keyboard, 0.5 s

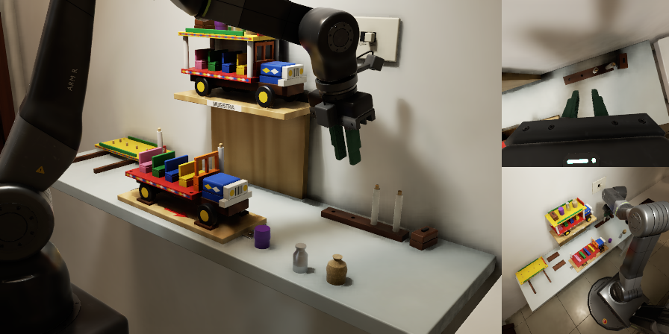R 176 270 885, 22 96 18, 59 1 -80, 24. Base. Camera 1222, 0 32 95, 100 -1 0

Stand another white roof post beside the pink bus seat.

> d54 f29 w6 k1 e2
